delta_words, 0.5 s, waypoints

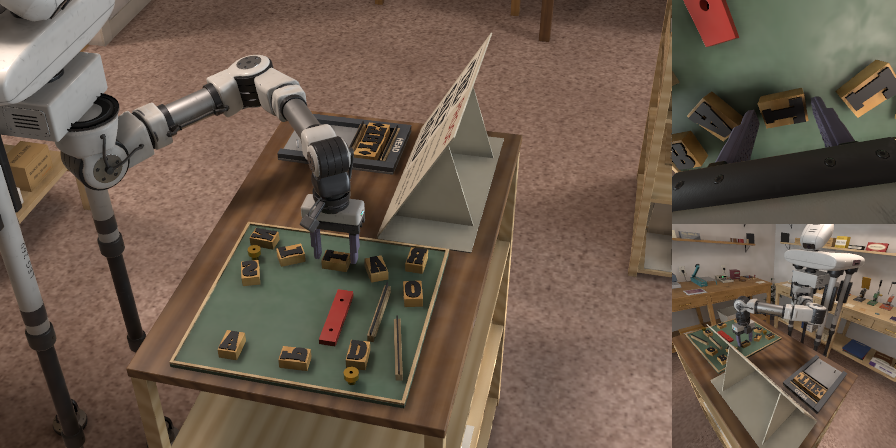R -57 1190 1438, 1 100 -1, -96 1 27, 62. Base. Camera 1226, -3 61 79, 100 5 0

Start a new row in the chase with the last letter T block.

R right 0 tipaway 0 close 22 B500500500
